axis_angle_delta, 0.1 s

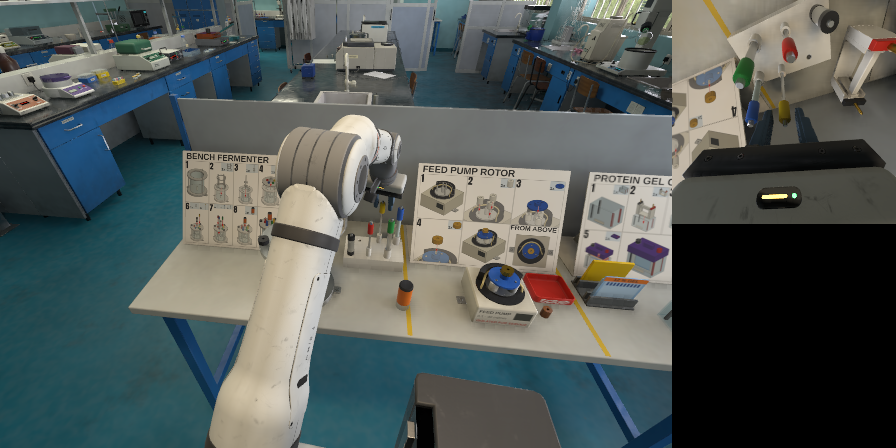R -66 -698 960, -7 -37 -93, 98 -21 1, 31. Base. Head -80 37. Camera -62 64 1458, 14 -78 -60, -98 -17 0

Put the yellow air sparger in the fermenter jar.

position: 0.0 0.0 -0.2
base: 0.0 0.0 0.0
